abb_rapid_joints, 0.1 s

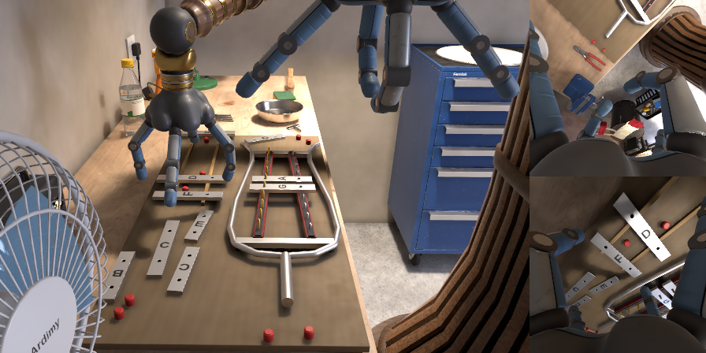R joints 12 68 -94 73 69 -80 -116, 710 65 79, 0 0 -100, -100 0 0, 153, tips 0 -86 179, 146 0 158, 0 86 179, -146 0 158. L joints -90 -66 102 140 83 -115 136, 416 414 338, 0 0 -100, 0 -100 0, 36, tips 0 28 163, 146 0 158, 0 -28 163, -146 0 157. Torso joints 525. Base. Camera 534 932 499, 1 -90 -44, -100 -1 0
T_ROB_R: MoveAbsJ [11.6,67.6,-94.0,73.0,69.1,-79.9,-116.0], vmax, fine, tool0;
T_ROB_R: g_MoveTo 153.2;
T_ROB_R: Set_thumb [0.0,-86.4,178.8];
T_ROB_R: Set_index [145.9,0.0,157.5];
T_ROB_R: Set_middle [0.1,86.4,179.0];
T_ROB_R: Set_ring [-145.6,0.0,158.0];
T_ROB_L: MoveAbsJ [-90.2,-66.5,101.8,140.2,82.8,-115.2,136.2], vmax, fine, tool0;
T_ROB_L: g_MoveTo 35.9;
T_ROB_L: Set_thumb [0.0,27.7,162.9];
T_ROB_L: Set_index [146.0,0.0,157.6];
T_ROB_L: Set_middle [0.0,-27.8,162.7];
T_ROB_L: Set_ring [-146.2,0.0,157.3];
Set_torso [525.1];
Set_base [0.0,0.0,0.0];

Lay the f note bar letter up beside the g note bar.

T_ROB_R: MoveAbsJ [11.4,66.9,-94.2,72.1,68.6,-79.1,-116.5], vmax, fine, tool0;
T_ROB_R: g_MoveTo 153.3;
T_ROB_R: Set_index [146.5,0.0,157.5];
T_ROB_R: Set_middle [0.1,86.6,178.4];
T_ROB_R: Set_ring [-146.7,0.0,157.7];
T_ROB_L: g_MoveTo 36.1;
T_ROB_L: Set_index [146.4,0.0,157.0];
T_ROB_L: Set_middle [0.0,-28.5,162.6];
T_ROB_L: Set_ring [-146.1,0.0,157.4];
